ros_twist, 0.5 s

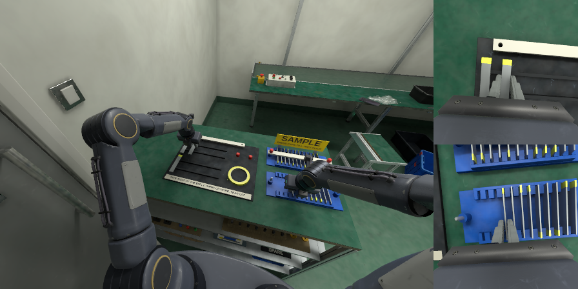R 469 -208 28, 33 0 -95, 1 -100 0, 8. L 623 289 28, 34 -1 -94, -3 -100 0, 19. Base. Camera 53 20 636, 69 17 -70, 24 -97 0

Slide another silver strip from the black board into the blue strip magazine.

right_twist: {linear: {x: 0.012, y: 0.040, z: 0.085}, angular: {x: 0.15, y: 0.05, z: -0.03}}
right_gripper: {position: 0.015}
left_twist: {linear: {x: -0.020, y: -0.073, z: 0.064}, angular: {x: -0.26, y: 0.11, z: 0.07}}
left_gripper: {position: 0.000}
cmd_vel: {linear: {x: 0.000, y: 0.000}, angular: {z: 0.000}}
